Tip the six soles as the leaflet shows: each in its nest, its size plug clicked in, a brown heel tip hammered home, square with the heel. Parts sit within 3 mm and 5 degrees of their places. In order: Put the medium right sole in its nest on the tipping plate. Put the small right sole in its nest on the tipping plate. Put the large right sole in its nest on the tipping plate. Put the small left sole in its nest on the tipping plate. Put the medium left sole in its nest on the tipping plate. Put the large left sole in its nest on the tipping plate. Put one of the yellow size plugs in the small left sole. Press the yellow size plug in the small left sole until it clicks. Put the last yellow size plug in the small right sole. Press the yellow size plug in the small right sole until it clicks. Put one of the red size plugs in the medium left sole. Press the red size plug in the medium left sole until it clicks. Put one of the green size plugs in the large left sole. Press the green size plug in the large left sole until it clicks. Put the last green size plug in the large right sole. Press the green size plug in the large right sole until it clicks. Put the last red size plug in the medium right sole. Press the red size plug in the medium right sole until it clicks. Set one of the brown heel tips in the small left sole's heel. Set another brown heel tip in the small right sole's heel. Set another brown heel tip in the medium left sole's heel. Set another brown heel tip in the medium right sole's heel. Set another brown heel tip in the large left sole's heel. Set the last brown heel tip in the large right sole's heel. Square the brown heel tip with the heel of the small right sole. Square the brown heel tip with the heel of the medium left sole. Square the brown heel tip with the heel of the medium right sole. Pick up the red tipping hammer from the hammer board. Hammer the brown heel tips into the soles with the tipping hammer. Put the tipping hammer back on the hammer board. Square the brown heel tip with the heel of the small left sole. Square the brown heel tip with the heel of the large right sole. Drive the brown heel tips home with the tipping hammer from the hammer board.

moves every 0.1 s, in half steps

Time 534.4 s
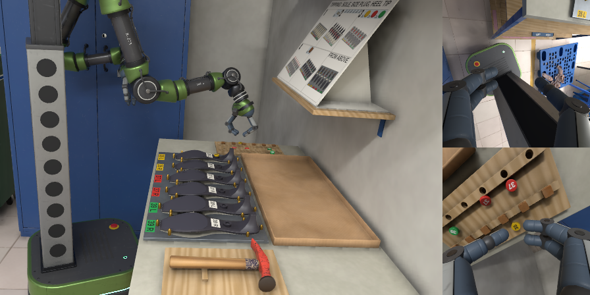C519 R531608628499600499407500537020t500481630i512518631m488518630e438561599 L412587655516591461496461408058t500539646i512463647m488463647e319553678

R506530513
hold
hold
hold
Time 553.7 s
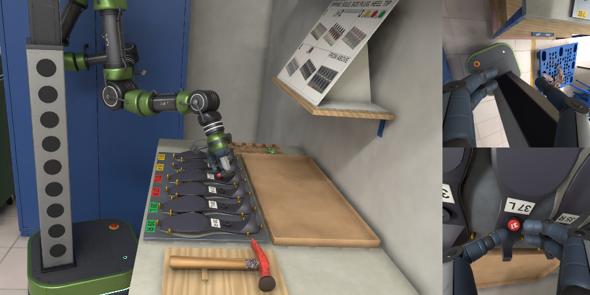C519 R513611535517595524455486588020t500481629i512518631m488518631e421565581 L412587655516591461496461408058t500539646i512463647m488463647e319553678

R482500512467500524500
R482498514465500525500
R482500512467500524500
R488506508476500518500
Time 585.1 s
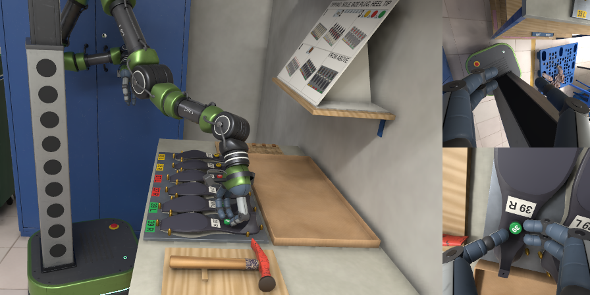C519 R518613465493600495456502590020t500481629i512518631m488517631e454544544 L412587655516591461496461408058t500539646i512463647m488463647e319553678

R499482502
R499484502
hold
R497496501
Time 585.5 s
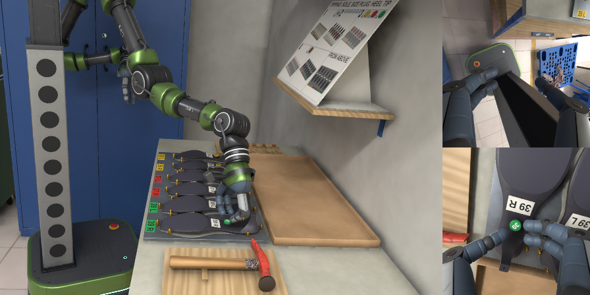C519 R518611465493600495456502590020t500481629i512518631m488517631e453544545 L412587655516591461496461408058t500539646i512463647m488463647e319553678

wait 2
R486496508504500495500
R478496513509500488500
R473502515510500487500
R476510512509500488500
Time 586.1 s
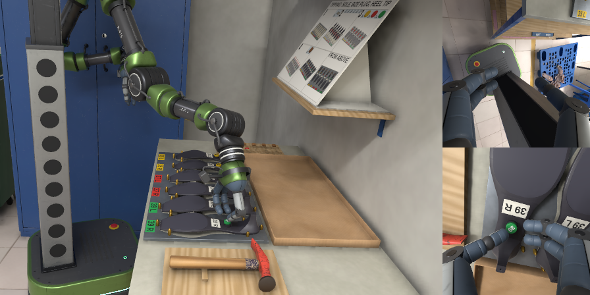C519 R516611467497600498456501590020t500481629i512518631m488517631e450547546 L412587655515591461496461408058t500539646i512463647m488463647e319553678

R484516509
R492520505
R497522503
R497524503
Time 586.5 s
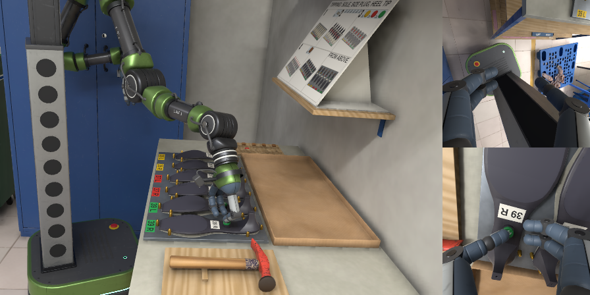C519 R514613467501600500457501590019t500482628i512518631m488517631e448548546 L412587655516591461496461408058t500539646i512463647m488463647e319553678

R496524505t500499502
Rt500498503
Rt500497504
R495520507t500497505
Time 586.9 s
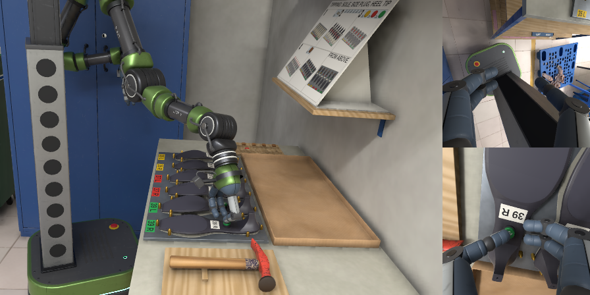C519 R515614467502600499457502590018t500483627i512518631m488517631e448548546 L411587655516591461496461408058t500539646i512463647m488463647e319553678

Rt500496505
hold
R495506507t500495506
R495480507t500494506
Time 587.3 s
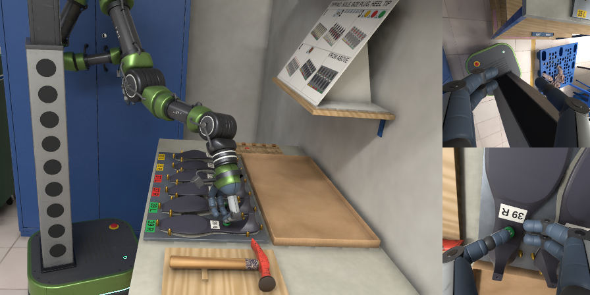C519 R514613467501600499457502590019t500482629i512518631m488517631e448548546 L411587655516591461496461408058t500539646i512463647m488463647e319553678

R499456514503508503500
R502438527503522503500
R507436543505538504500t500499500
R508454561505554504500t500502497
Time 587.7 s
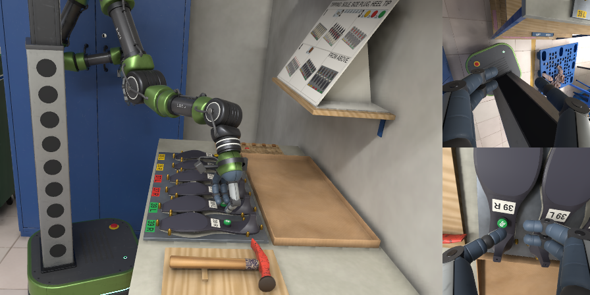C519 R515605472500600501468499595023t500478633i512518631m488517631e448549549 L412587654516591461496461408058t500539646i512463647m488463647e319553678

R511476571504564506500t500503497
R513490576504570506500
R513496576503572503500t500501499
R513498576502574501500
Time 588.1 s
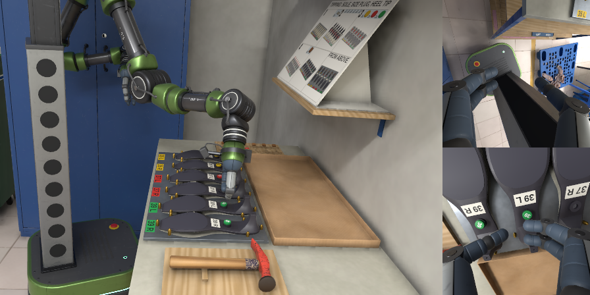C519 R517604484499600504506496600020t500480630i512518631m488517631e452550553 L412587655515591461496461408058t500539646i512463647m488463647e319553678

R513498578501574498500
R510498579502572494500
R510498579500570489500
R508498578500570483500
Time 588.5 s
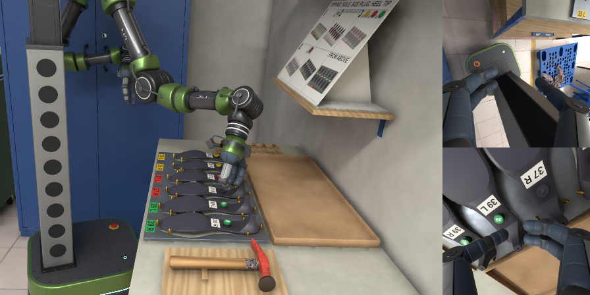C519 R519604496504600504544495589020t500481630i512518631m488517631e453551558 L412587655515591461496461408058t500539646i512463647m488463647e319553678

R509500576500568478500
R508498574500566472500
R506500573502564467500
R507498571504562463500
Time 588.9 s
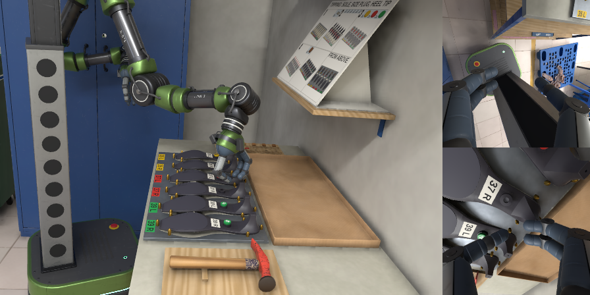C519 R521604508521598499572485567020t500481630i512518631m488517631e450554564 L412587655515591461496461408058t500539646i512463647m488463647e319553678

R505498571507560460500
R507496571510558459500
R505494571514558458500
R506492573520556460500
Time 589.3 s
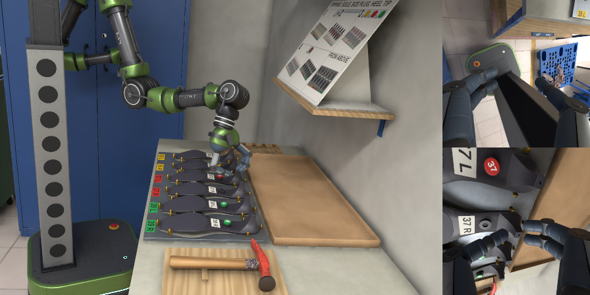C519 R523603519541591494585465540020t500481630i512518631m488517631e441559570 L412587655515591461496461408058t500539646i512463647m488463647e319553679

R508492574523556462500
R507492576529556464500
R508492574532556467500
R509492576537556471500
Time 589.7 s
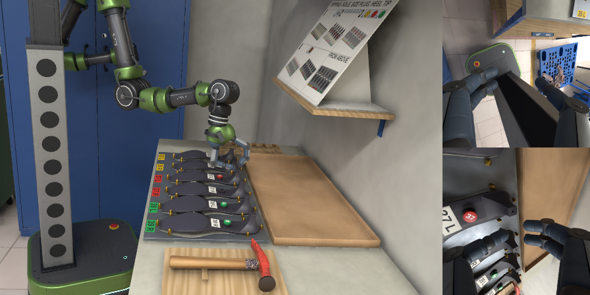C519 R525602531556583491583445506020t500481630i512518631m488518631e434562575 L412587655515591461496461408058t500539646i512463647m488463647e319553678

R508494563534546479500
R503498542
R501498520511514494500
hold
